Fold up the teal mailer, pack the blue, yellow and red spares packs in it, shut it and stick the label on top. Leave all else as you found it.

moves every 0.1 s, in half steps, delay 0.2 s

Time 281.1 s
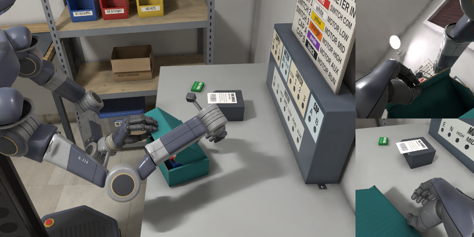C538 R511688467457587525568514572033t514525624i521573625m504573625r488574622l473576609e454665396 L472665450600498505502599513000t517457623i521444626m503444627r486445624l472448610e398690526

Rt503484501 L520506509507498484500t500484493
Rt503484501 L522506510507500484500
Rt503484501 L524504512505500485500i500506497
Rt503484500 L527504513504498487500t500485494
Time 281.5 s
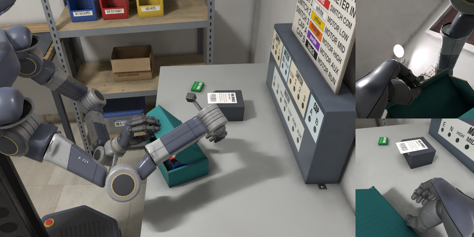C538 R511688467457587525568514572035t514523624i521573625m504573625r488574622l473576609e454665396 L474665451599485505514597519000t517458623i521444626m504444627r486446624l472449610e400688527

Rt503483500 L524504512504498487500i500505498m501508496r502508497l501502499
L518502509
Rt504487500
Rt505489501
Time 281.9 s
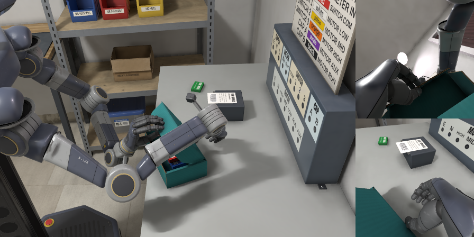C538 R511688467457587524568514572041t514517624i521573625m504573625r488574622l473576609e454665396 L478665452596474504525594524000t517458624i521443625m504443627r486445624l472450609e404685527

Rt505490501
L505500503t500488496i500504499m500507498r501506497
Rt505491501 L498494500494500509500t500497499i500501500m500502500r500502499
Rt505492501 L489488498491502518500t500501500i500499500m500499500r500499500l500499500
R494498501500500500500t505494500 L485484497489502520500t500502500i500498500m500498500r500498500l499498500
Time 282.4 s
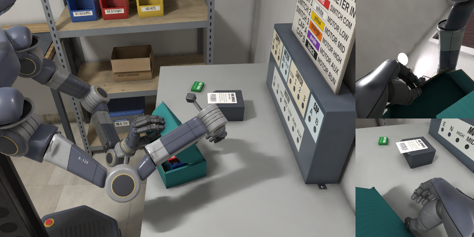C538 R511688466457587524568514572041t514517625i521573625m504573625r488574622l473576609e454665396 L478665452597474504524594524001t517459624i521443626m504443627r486444624l472450609e404685527

Rt505496500 L483484495489502518500t500503500i500496500m500496500r500497500l500497500
Rt503498500 L485482497491500518500t500505500i500496500m500495499r500496500l500495500
Rt501500500 L489480498491500520500t499513500i500487499m501488498r501485498l501480500e492504501
Rt500502500 L490480500491500520500t499521500i499484498m501485498r501481499l501473499
